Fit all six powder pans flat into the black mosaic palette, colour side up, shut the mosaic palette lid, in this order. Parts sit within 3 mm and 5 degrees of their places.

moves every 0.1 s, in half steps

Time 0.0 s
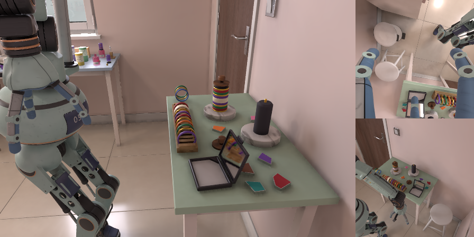C527 R430560366501600500523500597142t500418647i571541647m429541647e406446432

hold
B504498500
B514493500
B528486500
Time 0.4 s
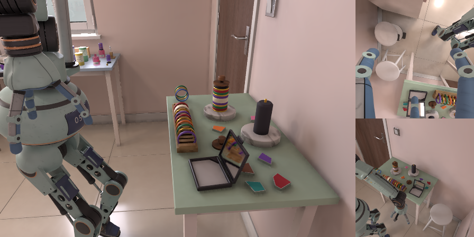C527 R432559364501600499522500597142t500418647i571541647m429541647e408446430

B540480500
B548476500
B551474500
B550475500
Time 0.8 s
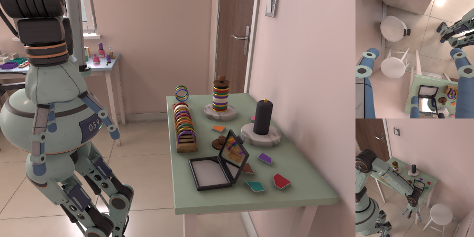C527 R451560348501600500522500597142t500418647i571541647m429541647e425446416

B544478500
B535483500
B523489500
B509495500
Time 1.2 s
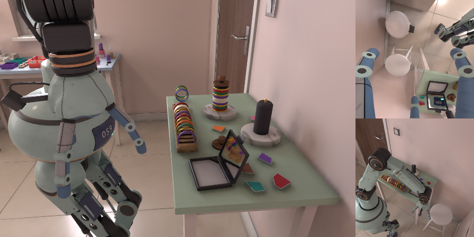C527 R464560338500600500522500597142t500418647i571541647m429541647e439446405

hold
hold
hold
hold
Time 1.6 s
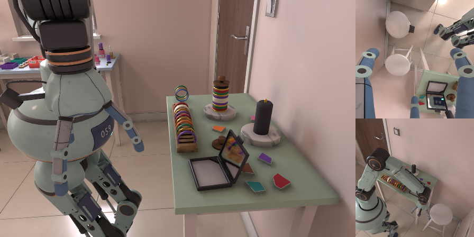C527 R462559339501600500522500597142t500418647i571541647m429541647e439446405

hold
hold
hold
R521500509t500512500i490494500m510494500
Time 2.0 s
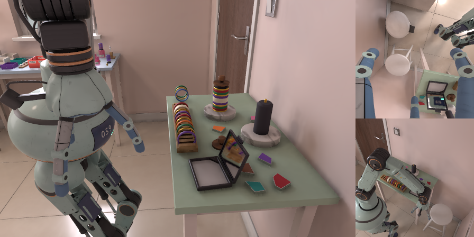C527 R463560339501600500523500597142t500418647i571541647m430541647e439446405

R546500520500498500500
R569500529500496500500t500511500i491495500m509495500
R587500537500492500500t500507499i491495499m509495499
R594500539500488500500t500506500i491495500m509495500
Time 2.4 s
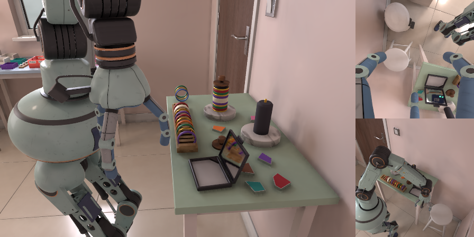C527 R477559345500600499519501598120t500432647i559534647m441534647e444446407

R594502541500484500500t500505500i491495500m509495500
R592502542502482500500t500506500i490494500m510494500
R592504542502482500500t500507500i490494500m510494500
R594508539500480500500t500508500i490494500m510494500
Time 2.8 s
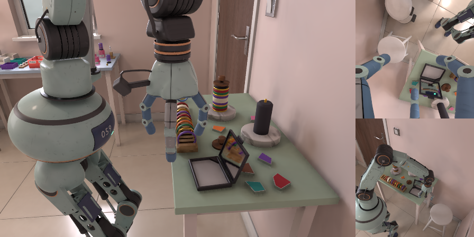C527 R497560354499600500506500600097t500440647i547527647m453527647e452449409

R594508539500480500500t500508500i490494500m510494500
R594510541502480500500t500508500i490494500m510494500
R594514539501480498500t500508500i489494500m511494500
R594518541501480498500t500508500i490494500m510494500
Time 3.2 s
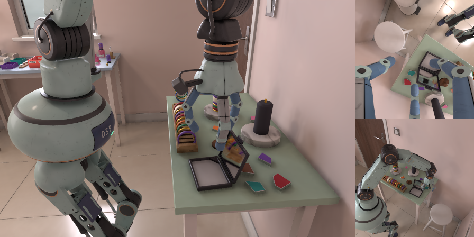C527 R521563364499600500489500599069t500451647i534519647m466519647e462454409

R594520539502480500500t500511500i495497500m505497500
R591522538500480500500t500512500i496498500m504498500
R592528540500480500500t500512500
R590534540502480500500t500504499i492496498m508496498
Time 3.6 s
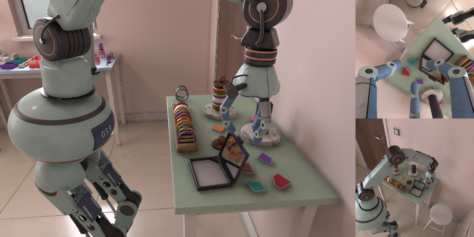C527 R541568373498600500474499596052t500464647i529517647m471517647e474463410

R587540537501480498500t500512496i482489493m518489493
R585546535501480498500t500502500i501500500m499500500
R580552534500482498500t500501501
R573562532500482500500i510506503m490506503
